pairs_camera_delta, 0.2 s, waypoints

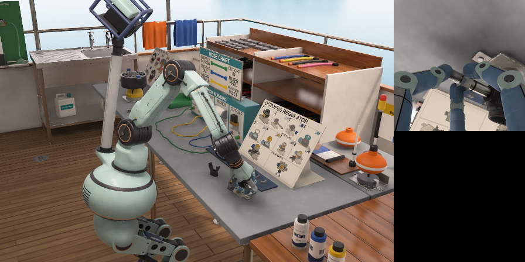R 217 234 1606, 44 73 53, -45 -33 83, 18, tips 0 -18 147, 16 5 146, -15 5 146. Base. Camera 883, 0 -92 -38

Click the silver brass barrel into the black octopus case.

position x=-6 y=-4 z=+10 rotation rx=+0.5 ry=+0.0 rz=+0.0 grip=-15 thumb thumb_x=+0 thumb_y=+15 thumb_z=-7 index index_x=-18 index_y=-3 index_z=-9 middle middle_x=+18 middle_y=-4 middle_z=-9 | base forward=+0 left=+0 turn_left=+0.0
